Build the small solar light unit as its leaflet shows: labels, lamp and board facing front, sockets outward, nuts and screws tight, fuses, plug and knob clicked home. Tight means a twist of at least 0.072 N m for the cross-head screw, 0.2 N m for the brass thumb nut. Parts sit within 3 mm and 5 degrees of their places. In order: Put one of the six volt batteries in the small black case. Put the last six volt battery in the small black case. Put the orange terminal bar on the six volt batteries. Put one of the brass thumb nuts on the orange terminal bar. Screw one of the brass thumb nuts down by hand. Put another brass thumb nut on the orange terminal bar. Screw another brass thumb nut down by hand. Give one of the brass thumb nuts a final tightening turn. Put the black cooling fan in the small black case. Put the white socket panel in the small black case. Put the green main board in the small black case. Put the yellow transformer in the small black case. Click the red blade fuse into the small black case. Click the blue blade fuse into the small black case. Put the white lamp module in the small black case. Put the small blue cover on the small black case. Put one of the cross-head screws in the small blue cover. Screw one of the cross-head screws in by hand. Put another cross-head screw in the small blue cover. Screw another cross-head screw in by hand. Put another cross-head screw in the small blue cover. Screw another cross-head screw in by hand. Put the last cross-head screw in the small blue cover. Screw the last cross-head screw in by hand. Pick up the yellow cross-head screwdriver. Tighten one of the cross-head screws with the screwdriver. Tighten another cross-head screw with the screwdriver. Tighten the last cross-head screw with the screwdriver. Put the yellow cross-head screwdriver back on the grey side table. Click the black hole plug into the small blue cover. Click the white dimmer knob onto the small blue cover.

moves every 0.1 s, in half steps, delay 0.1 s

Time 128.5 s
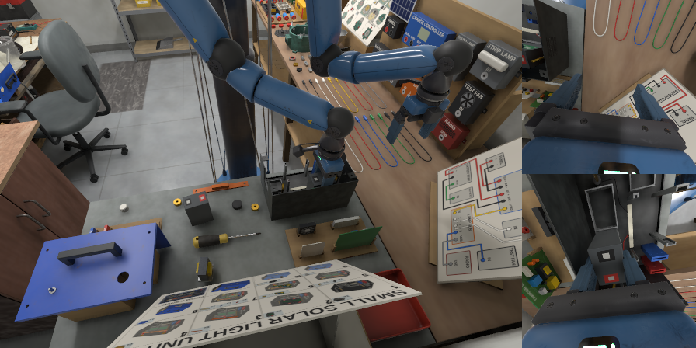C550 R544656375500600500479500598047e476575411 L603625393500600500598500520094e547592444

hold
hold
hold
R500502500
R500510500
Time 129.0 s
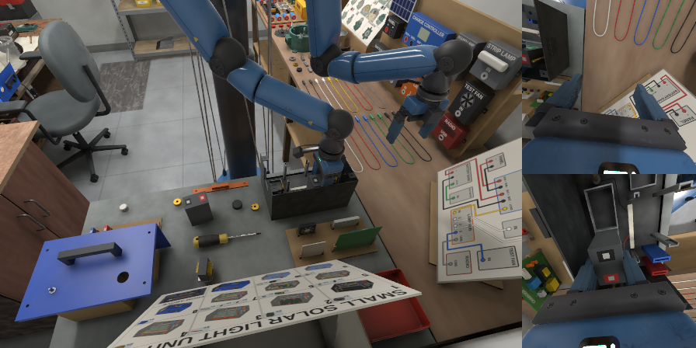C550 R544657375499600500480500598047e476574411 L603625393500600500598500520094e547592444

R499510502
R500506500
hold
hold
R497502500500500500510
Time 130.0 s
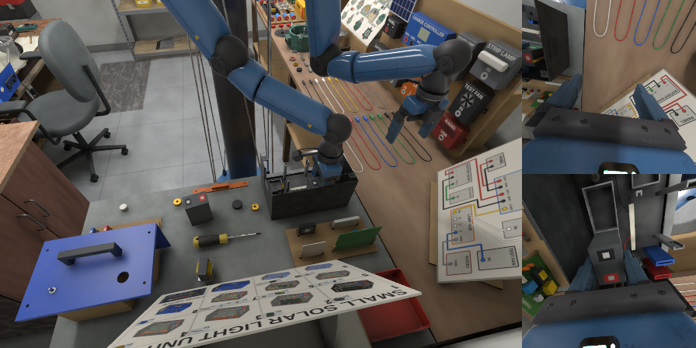C550 R544660375500600500480500598054e478572410 L603625393500600500598500520094e547591444

R498496499
R497482500
R500468500
R500456500
R497446500
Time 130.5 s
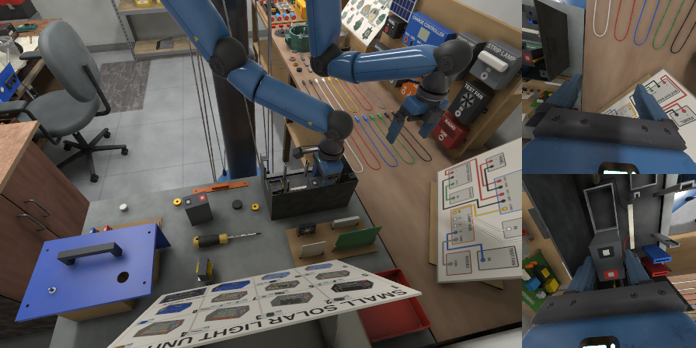C550 R544657375499600500480500598054e476574411 L603625393500600500598500520094e547592444

R494442500500504500500
R491442498500508500500
R481442497500516500500
R470440495500526500512
R450448491502544501500
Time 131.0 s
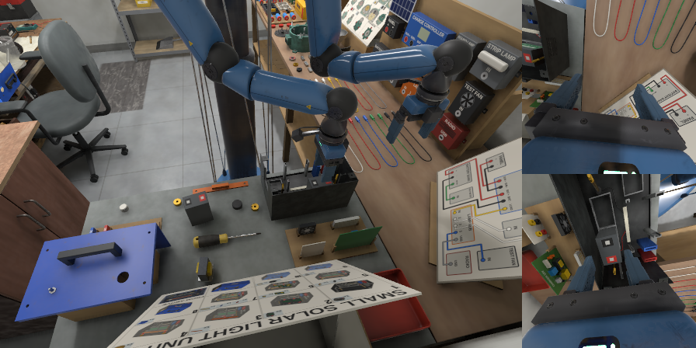C550 R542641375500600499487501599054e471578413 L603625393500600500598500520094e547591444

R429458487502562501500
R412478486500578500500
R401498484500588500500
R396516483502592501500
R396526483502592501500
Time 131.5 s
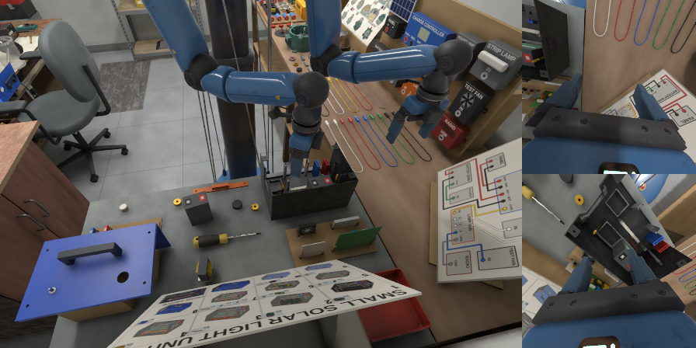C550 R521632372500600499547500588066e456586416 L603625393500600500598500520094e547591444

R398528484500590500500
R398528484499590502500
R398530484500590503500
R398528481500592500500
R398528481500592500500
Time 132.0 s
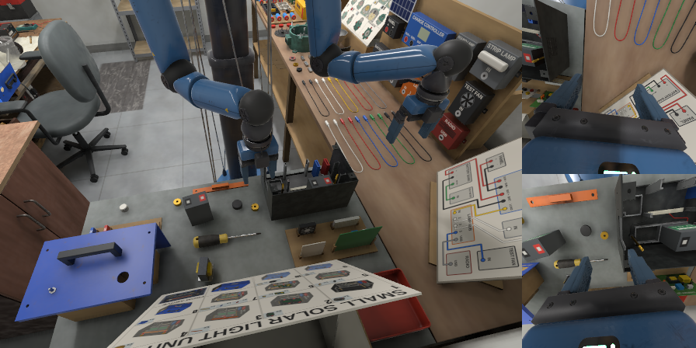C550 R495639367500600500596500528066e438592424 L603625393500600500598500520094e547591444

R399528483499590502500
R401528484499588502500
R402526485499586502500
R411524484499580502500
R424520485500568500500
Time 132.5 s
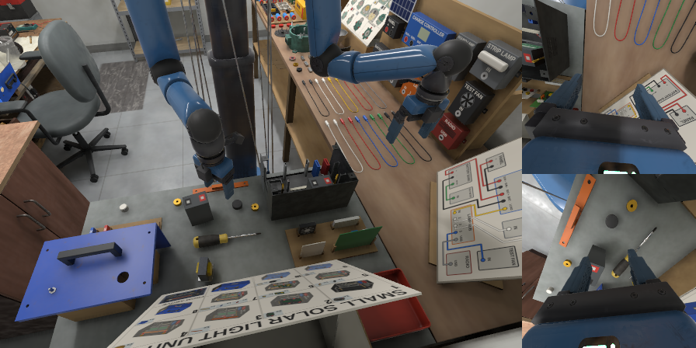C550 R464647362500600500578500437066e428594433 L603625393500600500598500520094e547591444

R438516489500554500500
R454514492499542502500
R470510495499528502500
R481504497499516502500
R491500498
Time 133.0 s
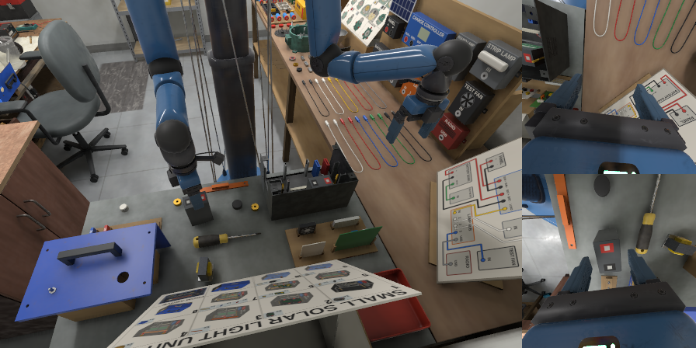C550 R449652360500600500539500408066e426594436 L603625393500600500598500520094e547591444

R498500499500502500500
hold
hold
hold
R502508501502502501500
R506520502
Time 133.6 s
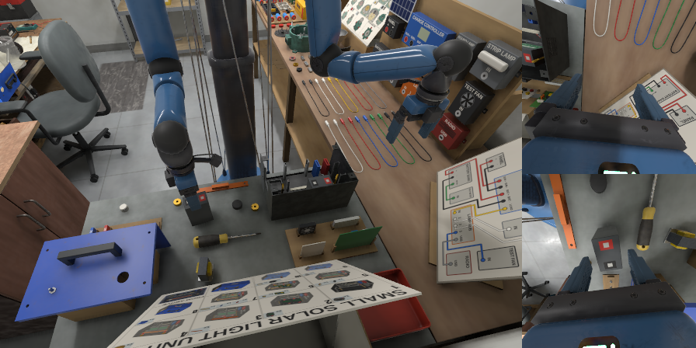C550 R448652359500600500536500407066e426594436 L603625393500600500598500520094e547591444

R504530501500502500500
R500534500
R499528502
R500520500
R500510500
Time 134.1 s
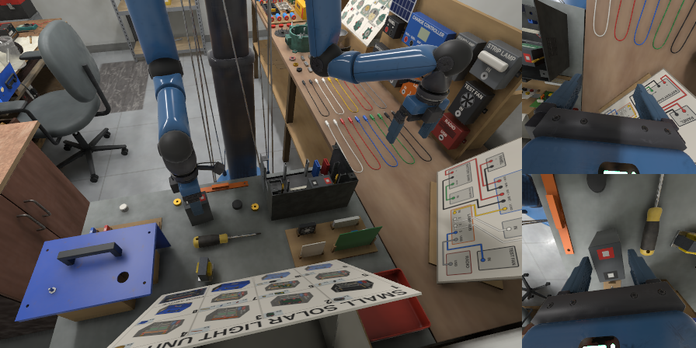C550 R448659360500600500534500406066e426594436 L603625393500600500598500520094e547592444

hold
hold
R500500500500500500460
R500500500500500500460
R500500500500500500460
R500498500500500500460
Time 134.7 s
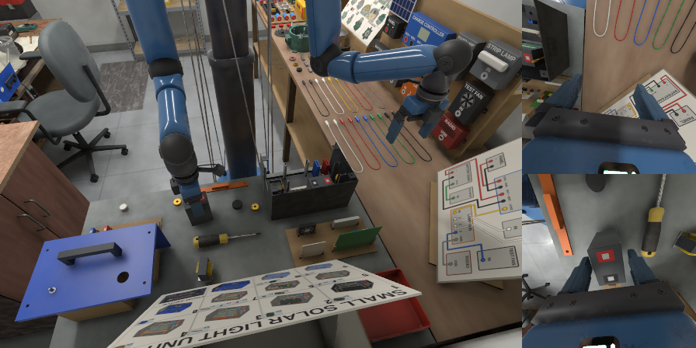C550 R448661359500600500534500406064e426594436 L603625393500600500598500520094e547591444

R500498500500500500460
R500498500500500500490
R500498500500500500490
R500498500500500500490
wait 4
R502484501
R503464500498500499500
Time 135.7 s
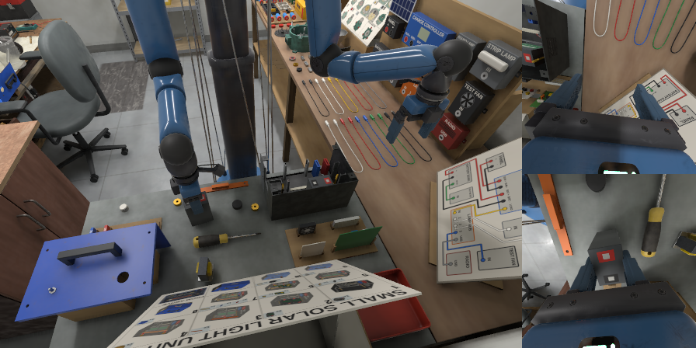C550 R448661360500600500534500406047e426594436 L603625393500600500598500520094e547591444

R511434499496500499500
R523406504491502498500
R542398507488502495500
R560404507487502494500
R577416508487504491500
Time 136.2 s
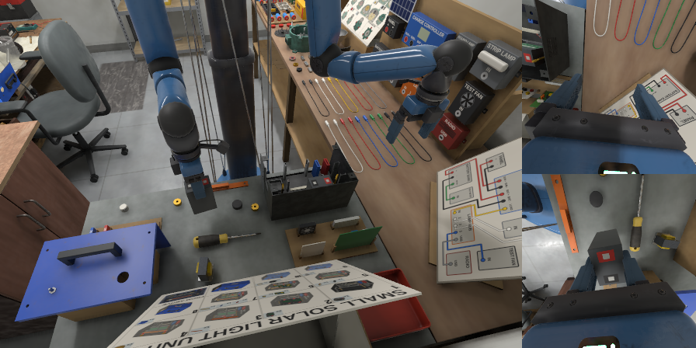C550 R455640360502600493533493406047e425594438 L603625393500600500598500520094e547591444

R590428511488504487500
R599440513490504487500
R605450516493506489500
R608456518498506490500
R609458520502504491500
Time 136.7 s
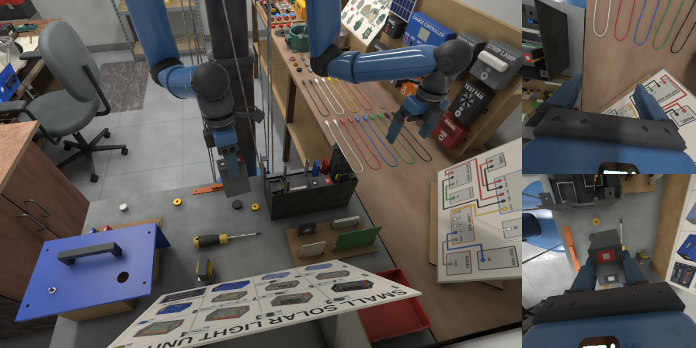C550 R481624364511598484527482406047e428594434 L603625393500600500598500520094e547592444

R609458520507504495500
R608462521510506501500
R607476520510506506500
R602496522512504510500
R585522520512504510500
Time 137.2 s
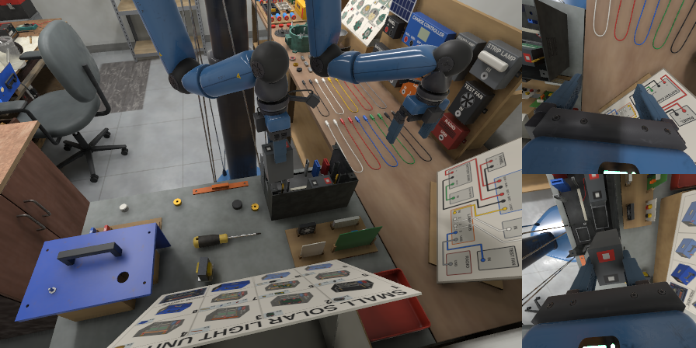C550 R508617369510599491523489403047e445590421 L603625393500600500598500520094e547592444

R565546516509504511500
R541564511508502509500
R522572505506502505500
R509578502
R502576501500500500500
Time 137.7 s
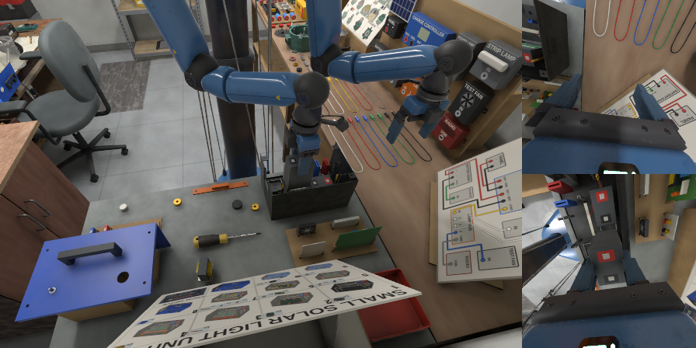C550 R524632372500600500521500402047e458586416 L603625393500600500598500520094e547592444

R499574502
R500566500
R500546500
R500526500
R500508500
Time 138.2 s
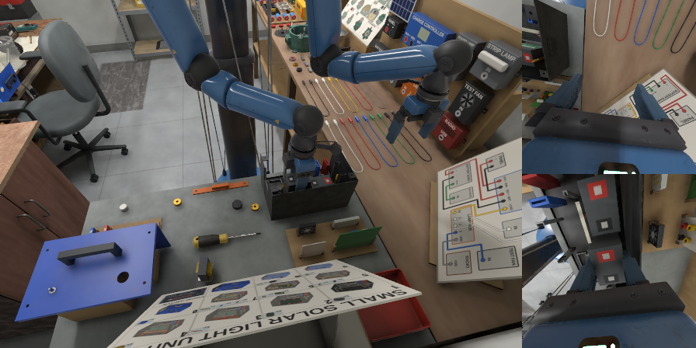C550 R525652372500600500521500402047e458586416 L603625393500600500598500520094e547592444

hold
hold
R499496502
hold
hold
hold
